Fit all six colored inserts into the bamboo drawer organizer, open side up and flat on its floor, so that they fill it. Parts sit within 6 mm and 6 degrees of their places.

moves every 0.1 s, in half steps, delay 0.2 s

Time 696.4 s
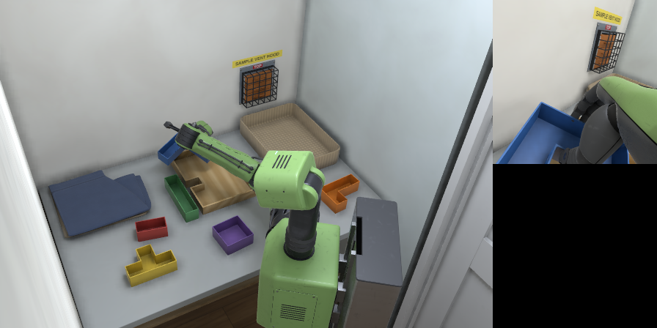C540 R461785625477589539563483576043t514517624i520575625m504575625r487575622e521772557

R578520543474538501500
R565518527478530500500
R548514514482522502500
R526508506
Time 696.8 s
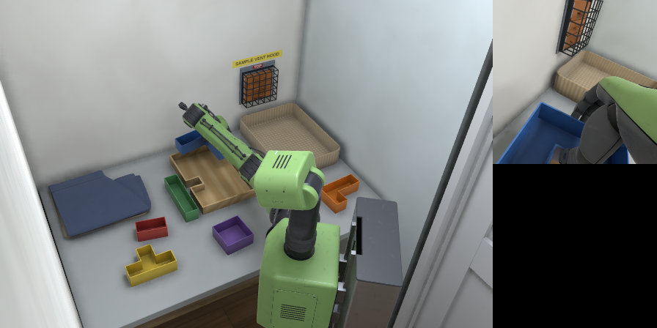C540 R477790636487596524583497556043t514517624i520575625m504575625r487575622e514764559

hold
hold
R503498499500500500500
Rt503541486m501487496
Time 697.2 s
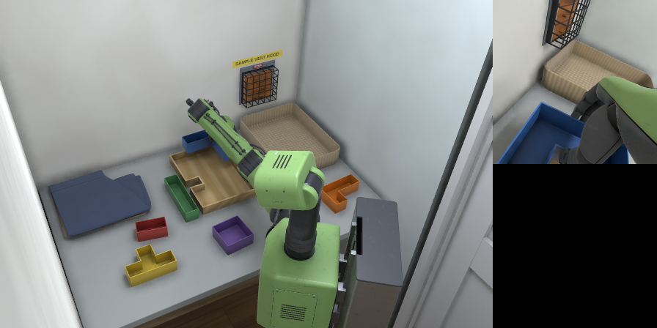C540 R481792637488597519586501550043t514517624i520575625m504575625r487575622e512761559

R500502500
R501520498500504500500
R503540497500508500500
R503542499
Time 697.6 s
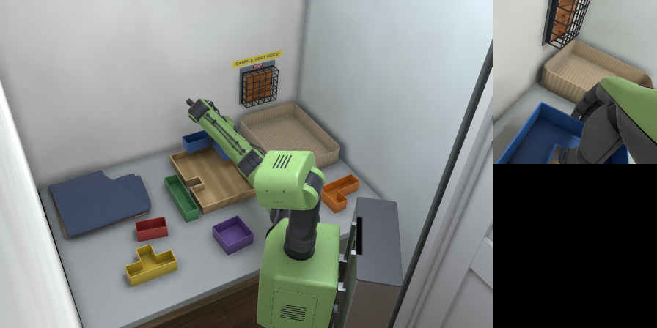C540 R481792637488597519586501550043t515517624i520575625m504575625r487575622e512761559

R500530500
R498520499
R498518499
R501522503
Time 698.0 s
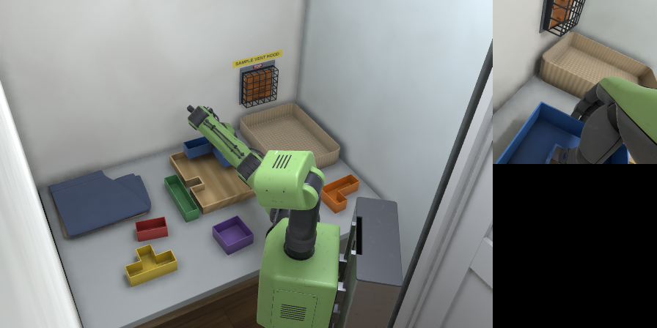C540 R482800637489597519588501547043t515517624i520575625m504575625r487575622e512763558

R502526505499500502500
R502524505
R501520503
R500514500
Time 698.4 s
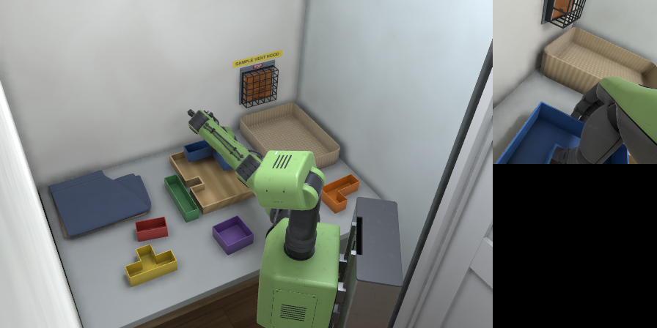C540 R482805638488597519588501547043t515517624i520574625m504575625r487575622e511764558

R500508500
R500506500
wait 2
R500502500t501522496i500488498m500493499r500497499
R500496500t499500500i500499500m500499500r500500501
